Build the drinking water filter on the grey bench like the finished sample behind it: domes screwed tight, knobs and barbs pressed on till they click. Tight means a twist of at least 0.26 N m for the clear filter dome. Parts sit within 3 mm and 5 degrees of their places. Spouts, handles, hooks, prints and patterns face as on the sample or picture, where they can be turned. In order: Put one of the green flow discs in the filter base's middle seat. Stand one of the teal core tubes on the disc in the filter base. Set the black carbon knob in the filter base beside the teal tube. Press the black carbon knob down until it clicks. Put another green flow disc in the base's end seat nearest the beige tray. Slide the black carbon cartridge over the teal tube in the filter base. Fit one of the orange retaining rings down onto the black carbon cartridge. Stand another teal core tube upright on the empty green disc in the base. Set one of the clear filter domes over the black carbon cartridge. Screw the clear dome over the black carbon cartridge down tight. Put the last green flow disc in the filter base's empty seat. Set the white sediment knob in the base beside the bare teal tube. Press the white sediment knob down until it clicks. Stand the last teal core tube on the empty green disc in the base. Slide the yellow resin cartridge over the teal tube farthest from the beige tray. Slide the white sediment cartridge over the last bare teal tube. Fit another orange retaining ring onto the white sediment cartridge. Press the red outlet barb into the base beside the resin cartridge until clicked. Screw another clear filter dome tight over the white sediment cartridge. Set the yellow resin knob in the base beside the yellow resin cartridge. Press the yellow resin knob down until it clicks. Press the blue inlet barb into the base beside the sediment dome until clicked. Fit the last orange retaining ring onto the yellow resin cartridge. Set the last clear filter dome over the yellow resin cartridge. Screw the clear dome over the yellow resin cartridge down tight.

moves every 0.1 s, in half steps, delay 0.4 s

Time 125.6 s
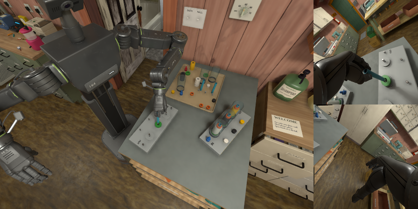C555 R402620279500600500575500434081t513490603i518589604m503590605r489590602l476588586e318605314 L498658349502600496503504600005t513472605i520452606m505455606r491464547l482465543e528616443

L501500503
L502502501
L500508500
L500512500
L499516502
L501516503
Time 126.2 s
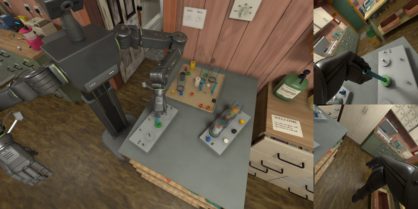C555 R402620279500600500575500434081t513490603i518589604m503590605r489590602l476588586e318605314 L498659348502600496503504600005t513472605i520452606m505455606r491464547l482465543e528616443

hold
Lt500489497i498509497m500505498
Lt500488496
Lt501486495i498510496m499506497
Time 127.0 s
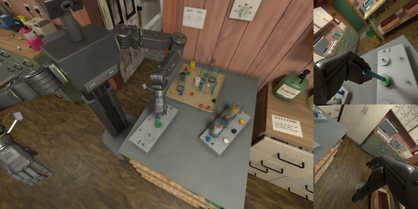C555 R402620279500600500575500434081t513490603i518589604m503590605r489590602l476588586e318605314 L498661348502600496503504600005t512472605i520453606m506456606r491464547l482465543e527617443

L493522496509500494500
L495524497508500495500
L499524502
L501524506m500503499
L502522508499500502500
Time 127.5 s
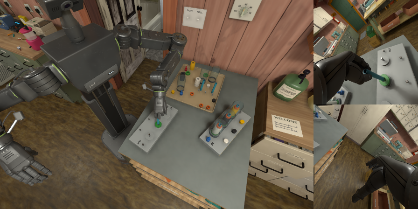C555 R402620279500600500575500434081t513490603i518589604m503590605r489590602l476588586e318605314 L498662348503600497503503600005t512472605i520453605m505456605r491464547l482465543e527618442

L504520509492500505500
L504518509491500506500
hold
hold
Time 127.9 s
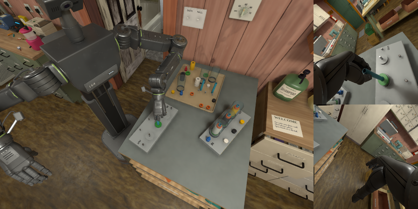C555 R402620279500600500575500434081t513490603i518589604m503590605r489590602l476588586e318605314 L497665347505600500503500600005t512472604i520453605m505457605r491464547l482465543e527619439

L500506504499500502500
hold
hold
L501502503t502489497i499507497m500503499
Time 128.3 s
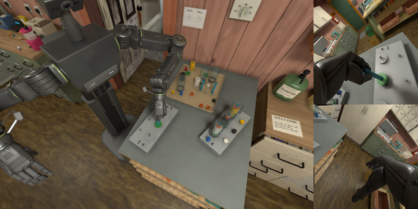C555 R402620279500600500575500434081t513490603i518589604m503590605r489590602l476588586e318605314 L498667348503600496503504600005t511472604i520453605m505456605r491464547l482465543e527620442

L501500503t501496499i500502499m500501500
L499498502t500501500i500499500m500499500
L499496502t500501500i499499500m500499500
L501478503t500502500i499498500m500498500
L507458507500498500500t500502500i499498500m500497500
L540452522500488500500t500505500i500494500m500492500r500500501l500500501e505462531
L575462542500478500500t501505500i500493500m500490500r500502503
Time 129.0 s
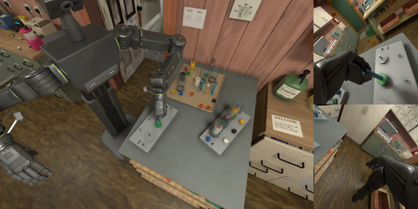C555 R402620279500600500575500434081t513490603i518589604m503590605r489590602l476588586e318605314 L498667348502600496503504600006t512473605i521452605m505456606r491464547l482465543e526620443

L605488558500470500500t501502500i500494499r500501505l500501503
L622510565502468501500i500497500r500501503l501502505
L627526568502466501500i500499500m500498500r500500502
L630530568502466501500i500501500r500500502l500500503
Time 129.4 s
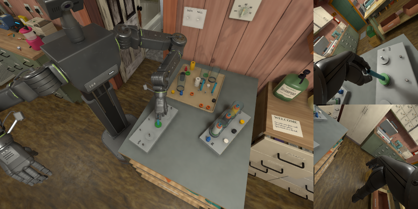C555 R402620279500600500575500434081t513490603i518589604m503590605r489590602l476588586e318605314 L500662349502600496501504600013t512476605i520448606m505452605r491464547l482465543e527617444

L630532568502466501500l500500501
L629532570503466499500r500500502l500500502
L629532570503466499500r500500502
L629532570501466498500
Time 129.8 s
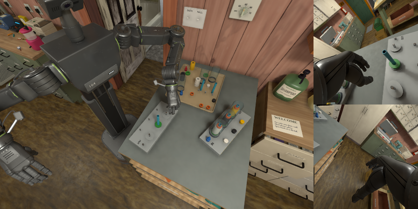C555 R402620280500600500575500434081t513490603i518589604m503590605r489590602l476588586e318605314 L518662358502600497484503599022t512478605i520442605m505444605r491466552l482467547e525613457

L629532570500466500500r500500501
L629532570500466500500
L627532568502466501500e500498500
L628532567502466501500e505498491
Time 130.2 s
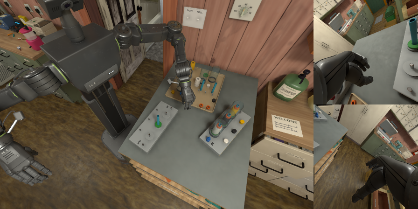C555 R402620279500600500575500434081t513490603i518589604m503590605r489590602l476588586e318605314 L539667369501600498466502594022t512478605i520443605m505443605r492466554l482467550e522611465

L628532567502466501500
L628534567503466499500
L623538564501468498500
L612548559501470498500
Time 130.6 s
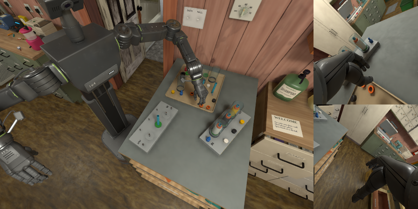C555 R402620280500600500575500434081t513490603i518589604m503590605r489590602l476588586e318605314 L559673380501600499449501586022t512478605i520443605m505443605r492466555l482467550e520611468

L583554544500474500500
L552554527501482498500
L523540512501490498500
L507522504501496498500
